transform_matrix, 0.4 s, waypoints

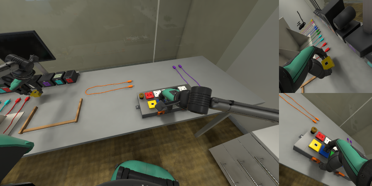R 426 -39 868, 4 5 -100, 91 40 6, 46, tips 15 15 125, 23 76 125, 6 76 124, -10 41 66, -21 39 59. L 384 731 863, 0 1 -100, 35 -94 -1, 40, tips 17 -19 125, 24 -74 125, 6 -74 125, -10 -41 55, -22 -41 50. Base. Head 12 40. Camera 145 17 1265, 64 16 -75, 20 -98 -3
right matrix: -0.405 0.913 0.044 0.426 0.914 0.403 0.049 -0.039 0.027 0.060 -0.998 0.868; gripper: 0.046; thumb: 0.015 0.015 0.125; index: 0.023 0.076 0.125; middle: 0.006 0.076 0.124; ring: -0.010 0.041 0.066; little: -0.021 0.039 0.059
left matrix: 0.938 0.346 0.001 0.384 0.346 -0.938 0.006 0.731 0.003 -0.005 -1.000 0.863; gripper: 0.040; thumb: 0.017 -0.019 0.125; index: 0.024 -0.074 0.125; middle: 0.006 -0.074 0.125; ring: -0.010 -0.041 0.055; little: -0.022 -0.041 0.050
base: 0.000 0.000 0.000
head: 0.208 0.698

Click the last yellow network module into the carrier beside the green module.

right matrix: -0.404 0.915 -0.016 0.423 0.914 0.404 0.023 -0.040 0.027 -0.006 -1.000 0.846; gripper: 0.055; index: 0.025 0.085 0.126; middle: 0.008 0.085 0.128; ring: -0.010 0.041 0.065
left matrix: 0.938 0.346 -0.002 0.389 0.346 -0.938 0.005 0.731 0.000 -0.006 -1.000 0.861; gripper: 0.023; thumb: 0.022 -0.072 0.099; index: 0.021 -0.046 0.116; middle: 0.005 -0.047 0.114; ring: -0.011 -0.042 0.056; little: -0.022 -0.042 0.052
